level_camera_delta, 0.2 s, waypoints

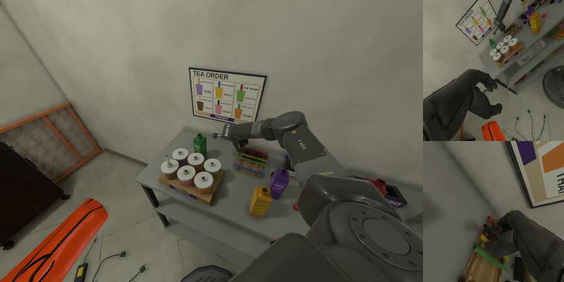R 183 609 636, 33 93 -15, 40 0 92, 12, tips 16 28 125, 15 66 126, 7 43 74, -10 40 66, -22 39 59. L -449 284 67, 0 100 0, -50 0 -87, 37, tips 15 -20 124, 24 -73 125, 7 -73 125, -10 -40 66, -22 -39 60. Base. Head -30 40. Camera 663, 0 65 76, 100 0 0

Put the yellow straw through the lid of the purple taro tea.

R500500500500500500499t500500500i500499500m500500500r500500500l500500500 L500500499500500500499t500500500i500500500r500500500l500500500 B500500500
